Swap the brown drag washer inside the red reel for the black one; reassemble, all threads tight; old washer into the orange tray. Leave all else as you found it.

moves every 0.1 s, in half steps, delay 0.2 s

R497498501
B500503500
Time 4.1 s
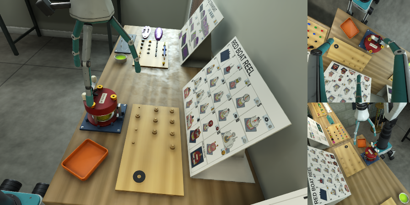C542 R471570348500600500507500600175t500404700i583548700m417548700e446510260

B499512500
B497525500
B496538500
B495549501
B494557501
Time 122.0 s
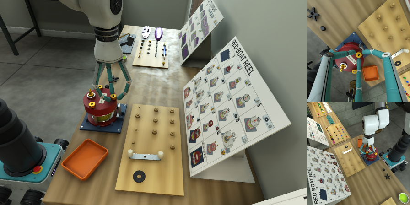C542 R471604368500600500528500404025t500481699i517510700m484510700e422479311

R497498501
hold
Rt500504500i496497500m504497500
hold
Rt500504500i496497500m504497500
Rt500504500i495497500m505497500
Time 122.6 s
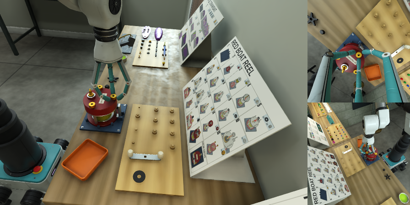C542 R471604368500600500523500403020t500484699i514509700m486508700e421478312

Rt500499500i499499499m501499499
Rt500503498i494496497m506496497
Rt500508497i489493495m511494495
Ri489494496
R497498503500474500500
R497498501500426500500
R497498501500382500500t500506498i490493496e527546446
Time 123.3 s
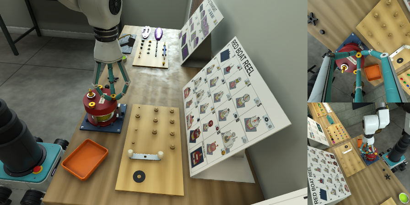C542 R471604368500600500524500403015t500486699i512507699m488507699e421478312

R497498501500358500500t500505499i492493497m509495497
R497498501498350499500t500504499i493494498m508496498e528554444
R497498501500348500500t500505499i492493497m508495497
R497498501500346500500t500506498i491493496m510495497e525554452
R497498501500346500500t500507498i490492496
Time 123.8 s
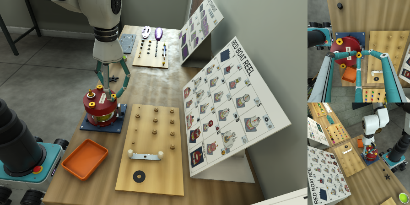C542 R471604368500600500589500455015t500486699i512508699m488507699e426485303

R497498503500346500500m510494496e521552463
R497498503500346500500
R497498501500346500500t500506498e516546470
R497498501500346500500
R497498501500348500500e515544478
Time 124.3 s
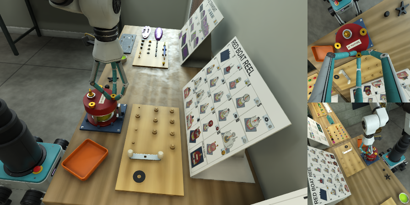C542 R471604368500600500580500560014t500487699i511508699m488507699e430496294

R497498501498348499500
R497498501500346500500e512540481
R497498501500346500500
R497498501500346500500e509534486
R499498502500346500500i492491496m512495496
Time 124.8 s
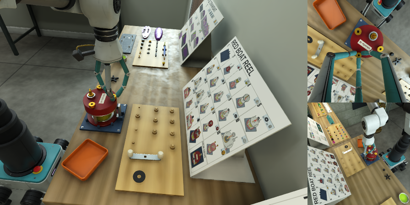C542 R471604368500600500472500596014t500486699i511508699m487506699e433507288

R499498502498346499500e508534486
R499498502500346500500
R497498501501346498500e507532488
R497496501500346500500
R497494501500348500500i490493496m509494496e505522491
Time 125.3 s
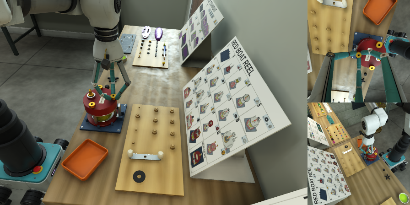C542 R471604368500600500401500517014t500486699i512506699m489507699e435514286

R499492502500348500500
R499488502500374500500
R499480502501420498500
R497462501501480498500e494484498
R499438502500536500500t500506499i492495497m507495498e488460504
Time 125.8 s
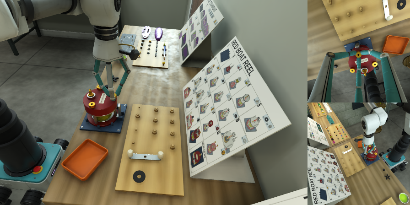C542 R471603368500600500427500432014t500486699i512506699m489507699e436518284

R513428488500582500500t500505499i493496497m505496498e483454500
R543440465500614500500e481462493
R570462439500632500500t500506498e480474484
R589482423500640500500t500507498i492495497m508495497e485486484
R593502420500642500500i491494497m509494497e490496486
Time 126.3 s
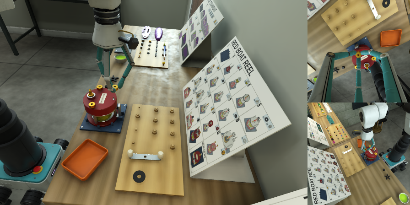C542 R475592365500600500406500465015t500485699i512506699m488506699e434512284

R590524421498642499500t500508497e498506493
R578554431498642499500e505514498
R562582444498640499500m509494496e511526500
R542602463498638499500i491493496e516534504
R522614481498636499500e518534509
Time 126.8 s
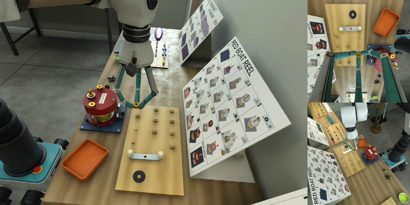C542 R495598348499600500428499570014t500486699i512507699m488506699e432511282

R510606491498620499500e518534509
R503580499499594497500e512522507
R497552501499560497500
R499526502501532498500
hold
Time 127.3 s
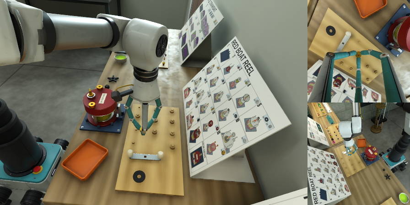C542 R498618345500600500499500600014t500486699i512506699m488506699e435517284

R497500503
hold
hold
hold
R499502502
R499508504
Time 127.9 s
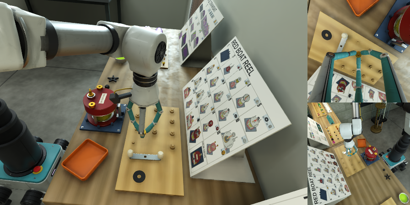C542 R498620345500600500505500600014t500486699i512506699m488506699e436517283

R499518504
R498522506
R499522504
R499518504
R499516504
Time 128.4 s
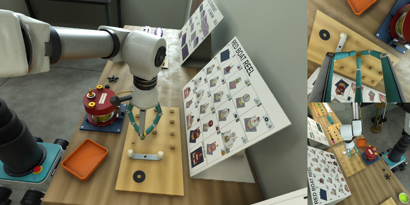C542 R498623345500600500505500600014t500486699i512506699m488506699e436519284

R499512504
R499508502
R497504501
R497502501
hold
